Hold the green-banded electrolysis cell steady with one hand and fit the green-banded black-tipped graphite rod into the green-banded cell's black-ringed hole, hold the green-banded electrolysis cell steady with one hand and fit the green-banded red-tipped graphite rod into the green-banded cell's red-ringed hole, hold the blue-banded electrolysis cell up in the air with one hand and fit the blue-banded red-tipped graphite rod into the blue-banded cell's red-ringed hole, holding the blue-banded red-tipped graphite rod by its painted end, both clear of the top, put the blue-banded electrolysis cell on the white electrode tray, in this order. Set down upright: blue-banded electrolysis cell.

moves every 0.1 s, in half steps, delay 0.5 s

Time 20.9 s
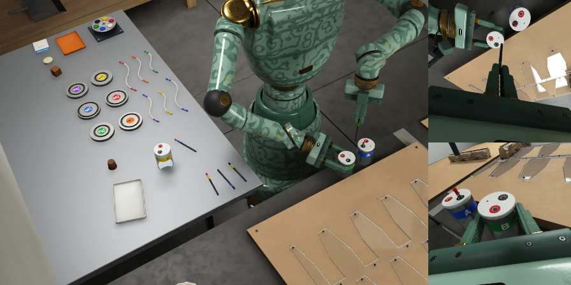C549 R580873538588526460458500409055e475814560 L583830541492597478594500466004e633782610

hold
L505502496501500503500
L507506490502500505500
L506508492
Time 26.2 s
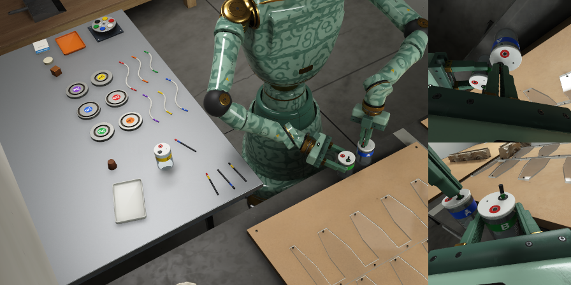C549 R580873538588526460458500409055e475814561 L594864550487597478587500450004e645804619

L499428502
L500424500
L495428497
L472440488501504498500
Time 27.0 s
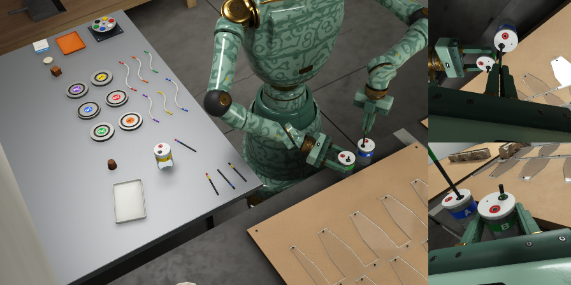C549 R580873538588526460458500409055e475814561 L594844550487597478587500450004e647794618

L470528484497504501500
L489520494
hold
R499502502
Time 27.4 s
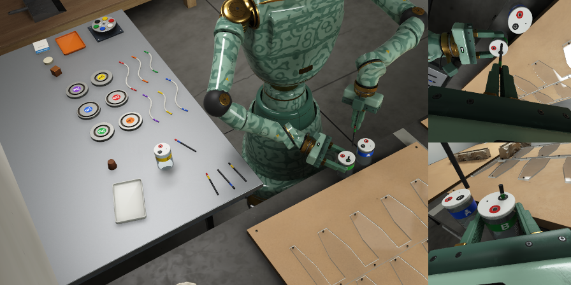C549 R580873538588526460458500409055e475814561 L582837543486597480583500445004e637788612

hold
L502502501
L503506499502500501500
L503510499503500504500
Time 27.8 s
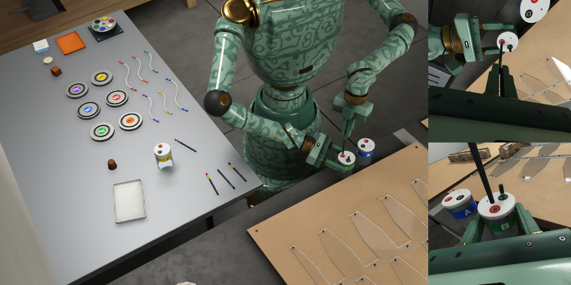C549 R580873538588526460458500409055e475814561 L576841540486597480582500442004e628790608

L502510501
L502510501
L500510500
L499510502
L499506502
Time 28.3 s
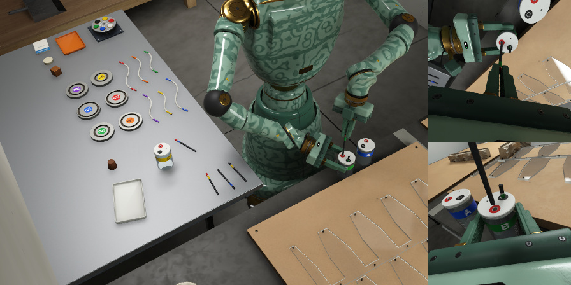C549 R580873538588526460458500409055e475814561 L576842540485597481582501442004e628791608

L500502500
hold
hold
L499520502
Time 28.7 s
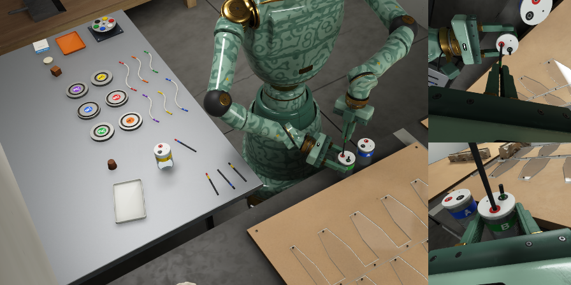C549 R580873538588526460458500409055e475814561 L576845540484597481582502442004e628793609

L499542502
L498550499
L498552499
L500550500
L499544502
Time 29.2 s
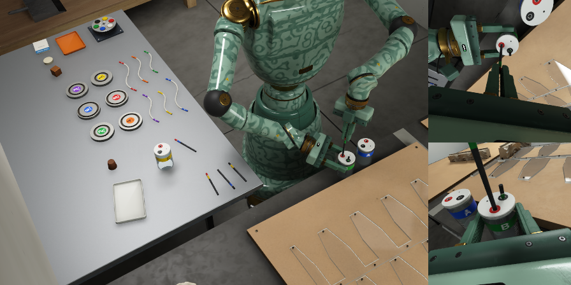C549 R580873538588526460458500409055e475814561 L576845540484597481582502442004e628793609

L499534502
L500522500500500500511
L500512500
hold
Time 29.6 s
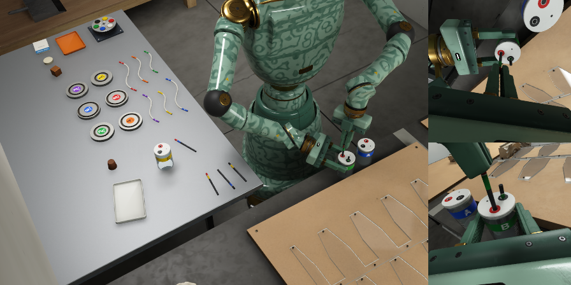C549 R580873538588526460458500409055e475814561 L576856540484597481582502442004e627799609

hold
hold
hold
L503472504
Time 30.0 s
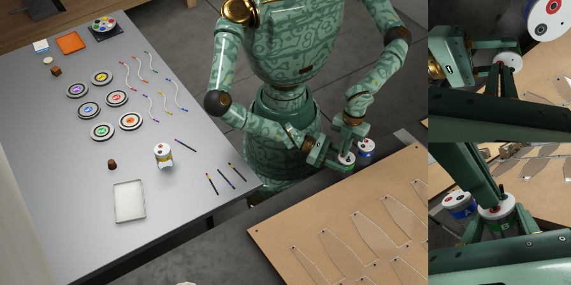C549 R580873538588526460458500409055e475814561 L576864540484597481582502442015e626804610

L510446512
L532442535
R499498502 L554452556
R499476502 L567466567496506500500e596478546
R497448501 L565476566492514498540
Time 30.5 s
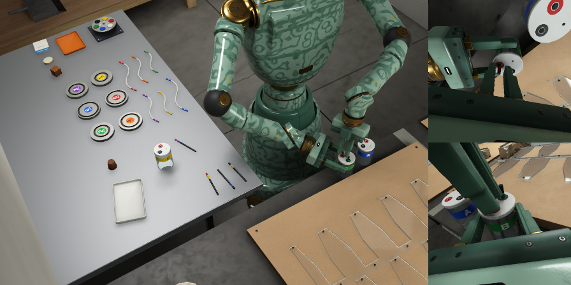C549 R580873538588526460458500409055e475814561 L576864541484597481582502442015e625804610

R492422498500502500500 L543490547488522496540
R482414495500504500500 L520502522485528494540
R456426486500512500500 L508508506483532493524
R428450478500518500500e439460513 L504508505483532493500
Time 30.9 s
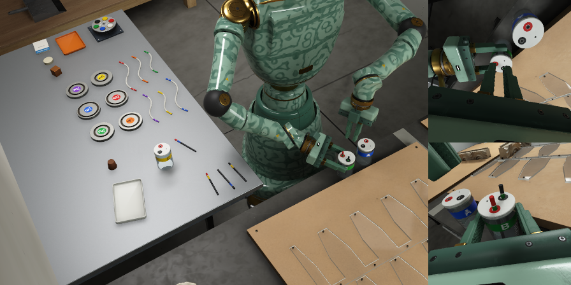C549 R580873539588527460458500409055e475814561 L584852549484597480581501442015e637799613

R410472473498522499500e432472523 L504508505483530493500
R403486470498524499500 L503508504481530493500
R401496469500526500500 L504508502481530493500
R399498470500526500500 L504506505481532493500
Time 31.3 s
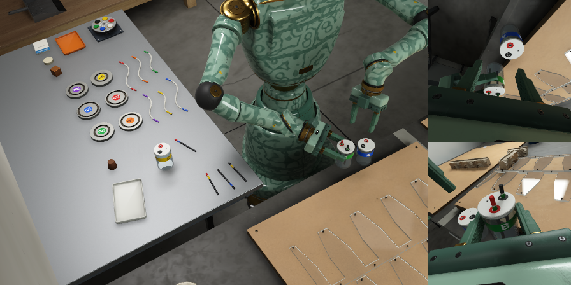C549 R574855537585527455453500411055e466802559 L592851557483594471567490427075e653800624

R400496470498526499500 L504506505480530492500
R400496470498526499500 L504508505479530489500
R400498470500524500500e452482540 L504508505481528490500
R398496471500524500500 L505506503479528489500
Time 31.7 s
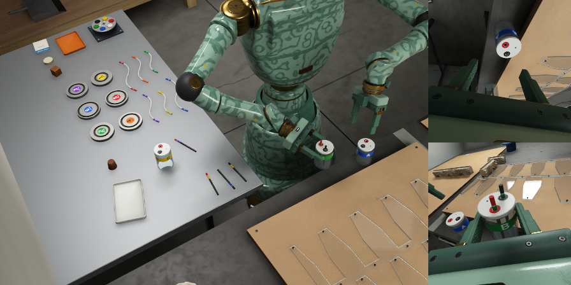C549 R557851531577527443441500420055e455798564 L593853557480591464550477416075e655803627

R399496472500526500500 L505506503479528489500
R401496473500526500500 L503506504480526487500
R399496472498526499500 L504506505480526487500
R399496472498526499500 L505506503478526486500
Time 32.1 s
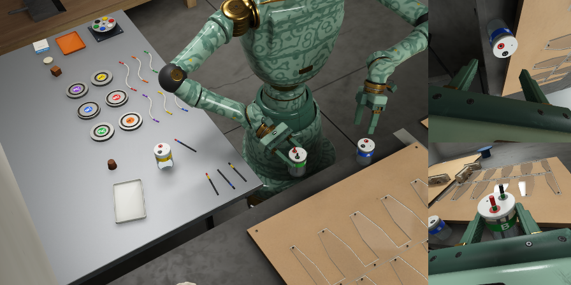C549 R534851525565527429426500433055e441796573 L594854558477587455527461412075e658807632

R399496472499526502500 L504508505478526486500
R401494473499526502500 L504508505479526484500
R400496475500526500500 L505506503479524484500
R398496474500526500500 L503506504477524483500
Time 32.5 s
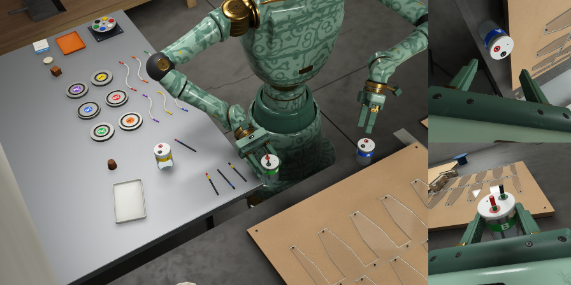C549 R512850518550527418415500448055e431792583 L595856559475581447504446416075e661810637

R398494474500524500500 L504506505477524483500
R398496474500524500500 L504506505477522483500
R402500476500526500500 L504506505477522483500
R407510479500524500500 L505506503476522481500
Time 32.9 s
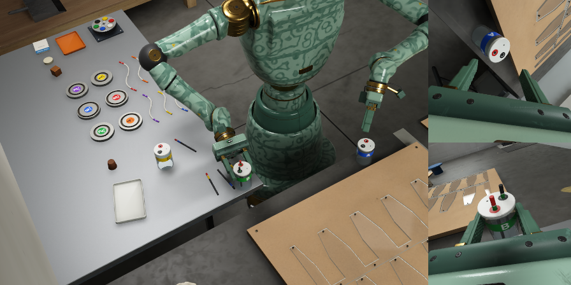C549 R490849512533527409406500466055e425790592 L596858559472575440480434427075e663813642

R439530486500516500500 L505506503476520481500
R473544495500508500500 L504506505476520481500
R494538499 L504506505477520479500
R500526500499500502521 L504506505477520479500
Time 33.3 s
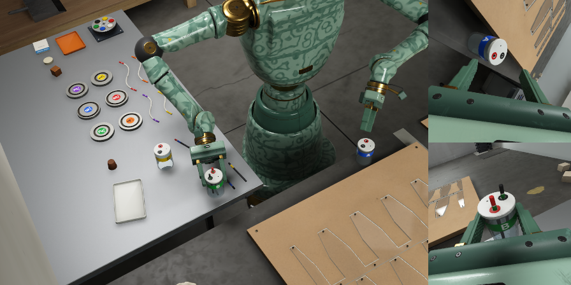C549 R467849506515527405401500484055e422787598 L597859560470567433459427445075e665815646

R500512500 L504504505477518479500
R501504503 L506504505475516478500
L504506505475516478500
R500496504 L504506505475516478500
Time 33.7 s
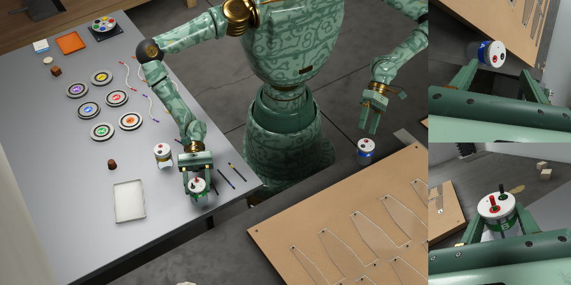C549 R456856503506527404400500494055e423788597 L598861561468559426440427467075e667817651

R499486520 L504506505475516478500
R497472539e480486543 L504504505475516478500e497508510
R494462558502498501500 L506504505476514476500e499514520
R493456564505496503460 L506504505476512476500e494522524
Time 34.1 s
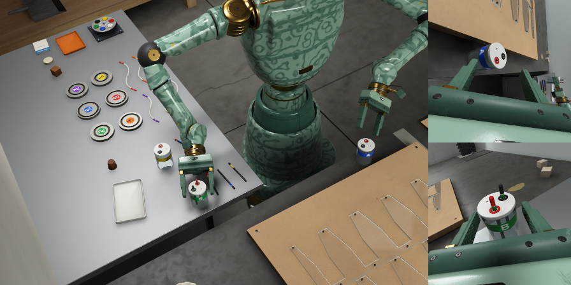C549 R456858503506526404400499494076e424789594 L599862562467551421425435489075e667818655

R489456564515490506460 L506506505476512476500
R486458558522482509467 L507506504475512475500
R485464555525478513500 L504506505475510475500
R486472553525478513500 L504504505475508475500
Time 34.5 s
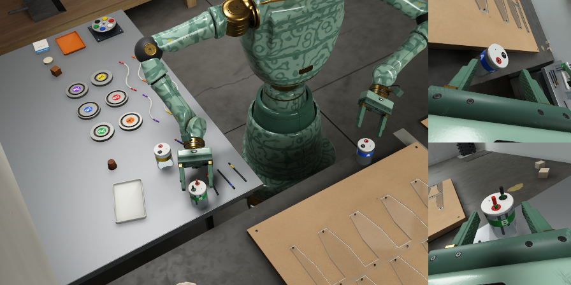C549 R455854509506527404400499494076e421788599 L600864562464542417415449511075e668821658

R484482552525478513500 L504506505475510475500
R484488552527478514500 L504506505476510476500
R483492554527478514500 L504504505481508481500
R485496555526480511500 L503502504485506485500
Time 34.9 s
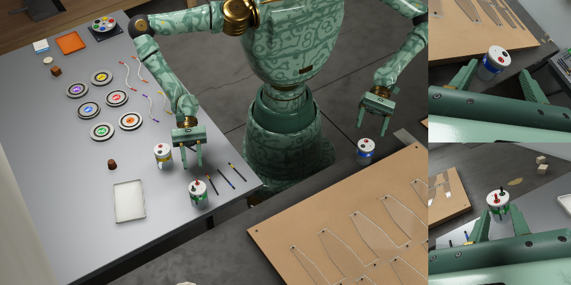C549 R452845523512539409401495485034e416779618 L602865563464533413408470527075e666825663

R482498556528480512500 L501500503491502491500
R482500556527478514500
R482502556527478514500
R480504555528480512500 L500500500
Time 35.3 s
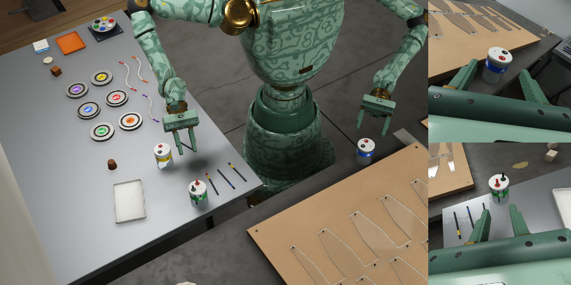C549 R449842535520558421406490468034e417764628 L602866564462524411408493537075e664831669

R480504555528480512500
R479508557527478514500
R478514556527478514500
R478520556527480514500
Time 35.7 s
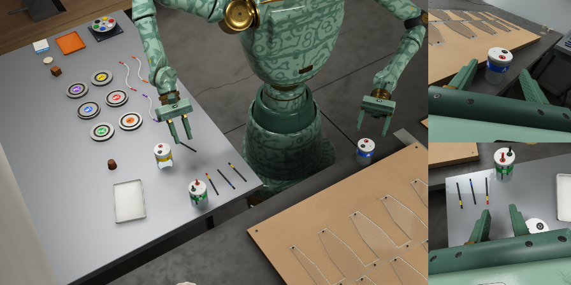C549 R445841547525574437413488452034e422751632 L603867565462522410408500539075e662834671

R479528557527480514500
R480532555526482511500
R481528544520484508500
R486522531514488507500
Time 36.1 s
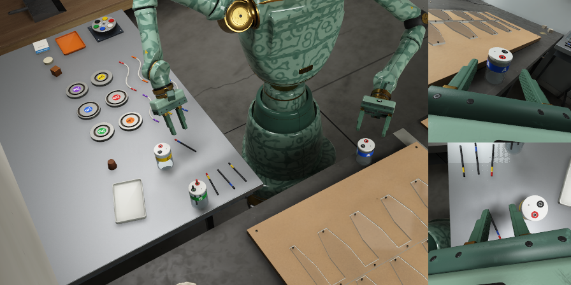C549 R440843560525587458423491437034e427742632 L603867565462521410408500539075e662834671

R493512517509494505500
hold
hold
hold
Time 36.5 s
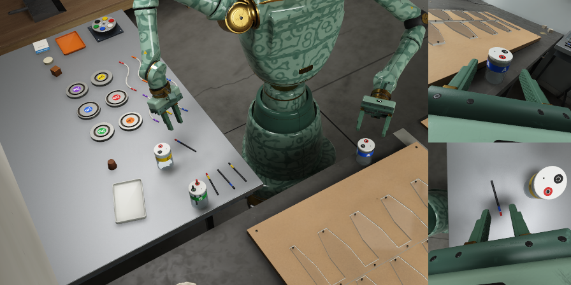C549 R436849572521595478433498426034e429738627 L603867565462522410408500539075e662834671

hold
hold
R502500501
hold
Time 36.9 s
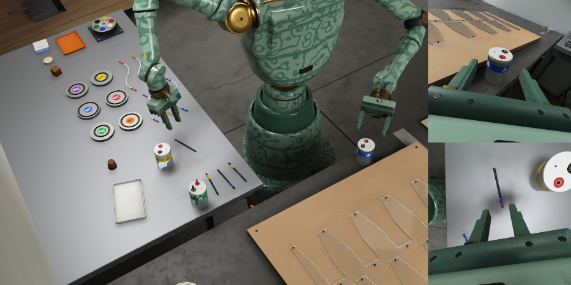C549 R435851575520597484436500423034e430738624 L603867565462522410408500539075e662834671

R500500500
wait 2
R500518500500500500485
R500536500 L499500497
R497548501 L491512482
R496552500499502502500 L483522464
R497554501 L476526451
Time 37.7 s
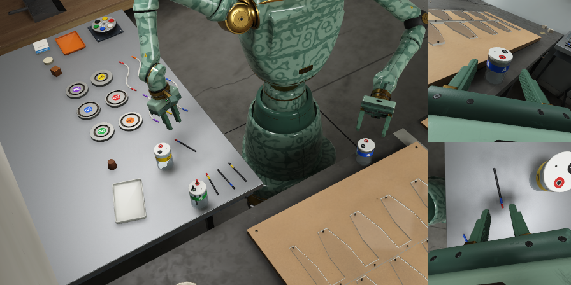C549 R435851575520597484436500423034e430738624 L603867565462522410408500539075e662834671

R497550501 L478524448
R499542502 L479518453
R499530502 L485510463500500500500
R499514502 L494504481
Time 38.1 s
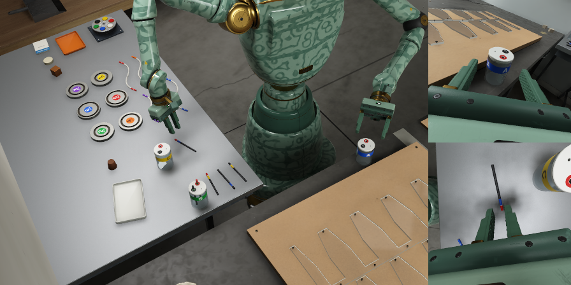C549 R434860575520597484436500423019e427743620 L601869562462522410408500539075e661835670

R502504501
L499500502
R500500500500500500481 L499500502500500500460
L500500500500500500460
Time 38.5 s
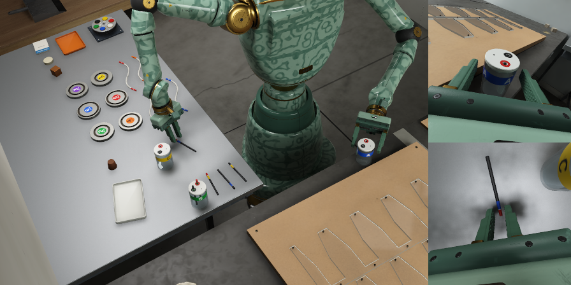C549 R434870575519597484436500423019e424750614 L597873551462521410408500539075e653840661

R500500500 L500498500500500500460
L500498500500500500490
R500496500 L500494500500500500490
R502472501 L500476500500500500490
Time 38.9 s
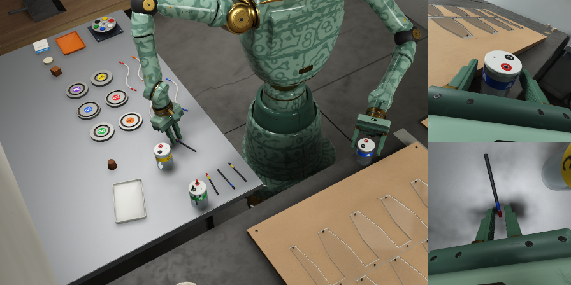C549 R434871575519597484436500423019e424752613 L596874549462521410408500539075e651841659

R508448497499502497500 L500452500
R525444486498512490500 L499434497
R544456476499524481500 L498428487
R552466469499528477500 L497436467
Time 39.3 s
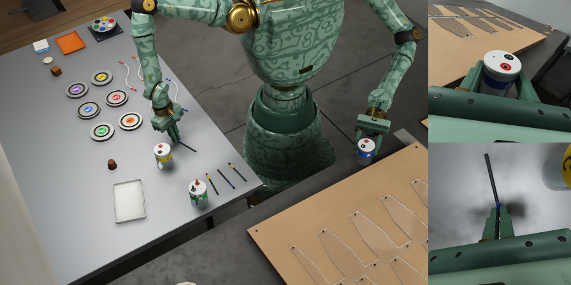C549 R434871575519597484436500423005e424752613 L596874549462522410408500539055e651841659

R554472465497528476500 L497446446500502500500
R553472467496528478500 L493452435
R555472468496528478500 L494454434
R555474468499528477500 L496456435
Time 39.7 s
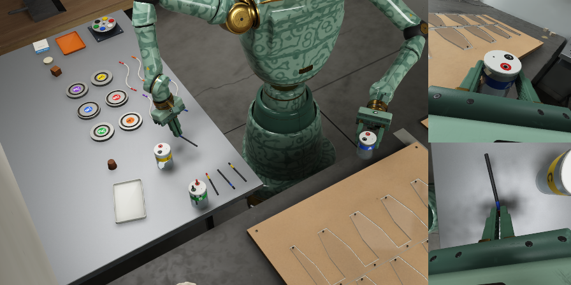C549 R438861573522596482431502428005e426746617 L596863548462521410408500539055e657833655

R557476469500528475500 L496456435
R556476471500528475500 L495464445
R557476469500528475500 L496472460
R556476471502526474500 L499484481
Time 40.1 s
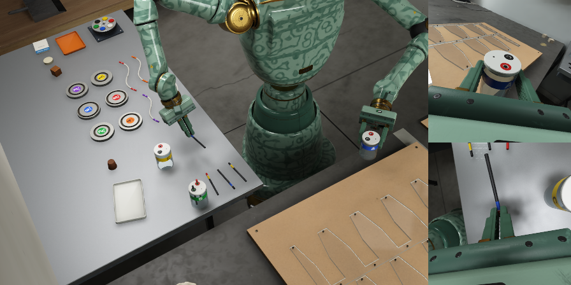C549 R452854564535590473417516447005e426745620 L595850534461521410408500540055e658820640

R557476469503526472500 L500494496
R557478469505526473500
R558478472505524473500
R558476472505524473500
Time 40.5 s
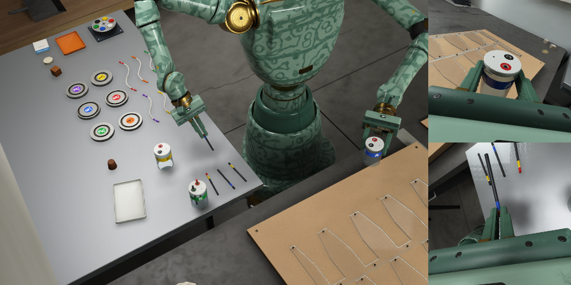C549 R462850558543584465412530464005e425747620 L594843523461521410408500540055e654814631

R558476472507524474500
R559478474508522472500 L500498500
R557478473508522472500
R559476474510522472500
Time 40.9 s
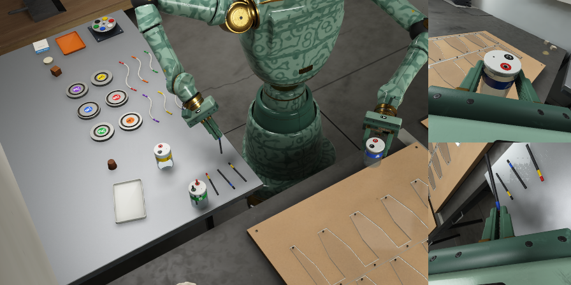C549 R475845551551575459414549483005e424750617 L594842521461521410408500540055e653812629

R558476476512520472500
R560476475510520472500
R560476475512520472500
R559476477513520471500
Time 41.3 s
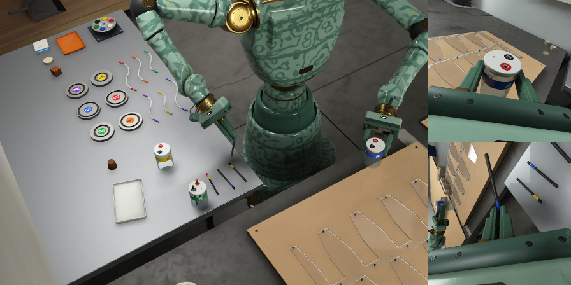C549 R488840544558567453425566501005e423754613 L594842521461521410408500540055e653812629

R560476480513518471500
R561474478515518472500
R560476480517518473500
R562476481515516472500
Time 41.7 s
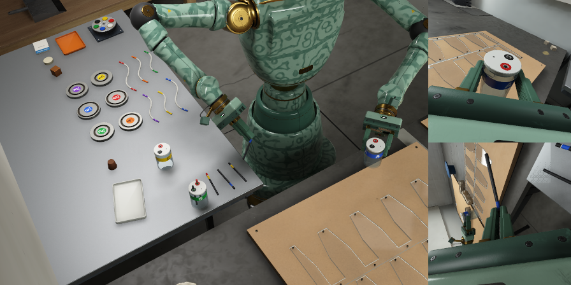C549 R502835539563558449442579519005e422760606 L594842521461521410408500540055e653812629

R561476482515514472500
R560476484518514471500
R563474483519514472500
R564474486519512472500e530598468
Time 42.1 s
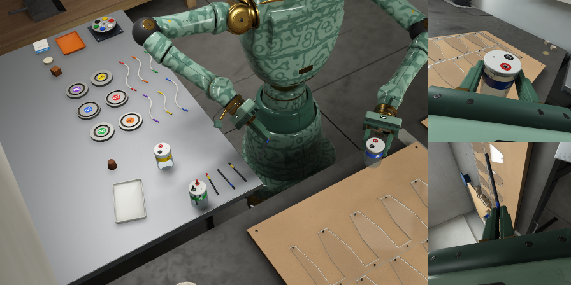C549 R515830533567551446464586536005e423769599 L594842521461521410408500539055e653812629

R563476488519512472500e541584465
R566476487521512473500
R564476490521512473500
R563476492521510473500
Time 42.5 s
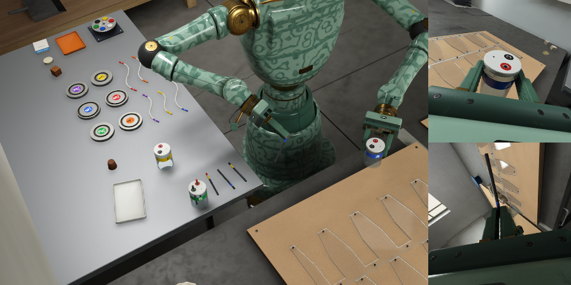C549 R529825529571543444488586550005e425786591 L594842521461521410408500540055e653812629

R563476492523510474500
R565476496525508475500
R567474497525508475500
R566474499525508475500
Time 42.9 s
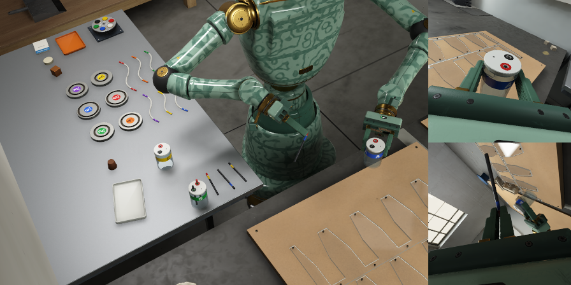C549 R544820526574537444511576564005e434806584 L594842521461521410408500539055e653812629

R567476501525506475500
R566478503526506475500
R567478506528506476500
R568478508527506478500
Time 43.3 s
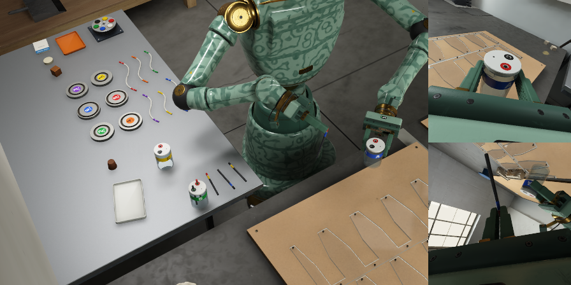C549 R558815524577532444530560575005e449820577 L594842521461521410408500539055e653812629

R568480508527504478500
R570480509527504478500
R566486512526504480500
R547502509521502486500
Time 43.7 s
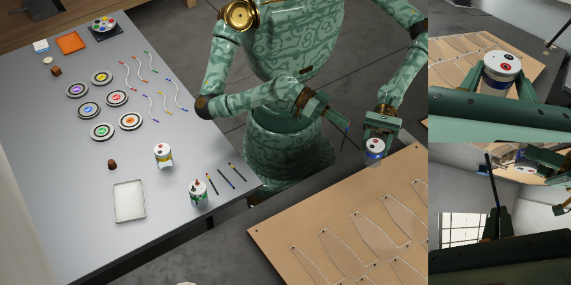C549 R574810524580528446543536583005e466828571 L594842521461521410408500540055e653812629

R526518507512502490500
R509516505
R501506503501500498500 L499498502
hold
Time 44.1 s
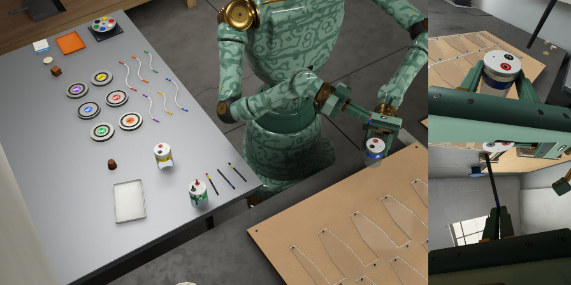C549 R589805526582525449550510586005e484832569 L594842521461521410408500540055e653812629

R500498500
hold
R504500502501500503500
R505504503502500505500
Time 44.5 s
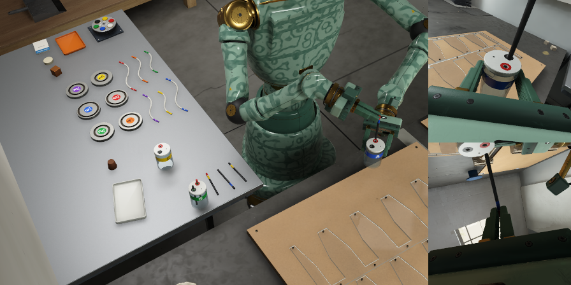C549 R595808527583524450551500586005e492835571 L594842521461521410408500540055e653812629

R504506502
R502506501501500503500
R502508501
R502508501
R499508502
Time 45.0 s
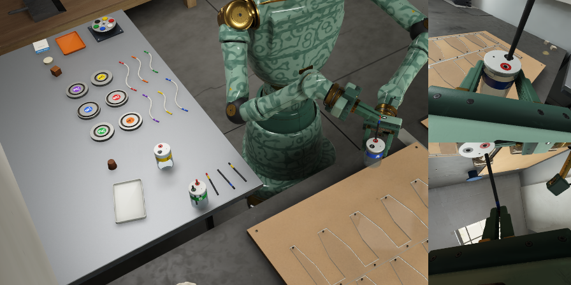C549 R595808527583525451551500586005e492835571 L594842521461521410408500540055e653812629

R497506501
R497506501
hold
hold
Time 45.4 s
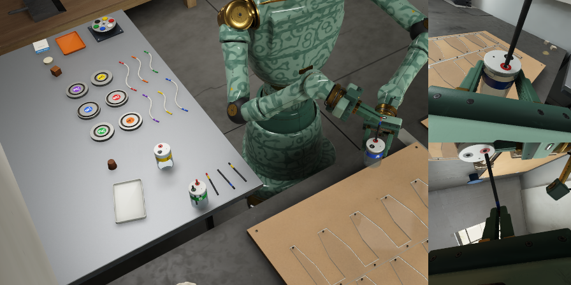C549 R596810527583528451551500586005e493835571 L594842521461521410408500540055e653812629

hold
R500498500
R500494500
R499494502499500502500
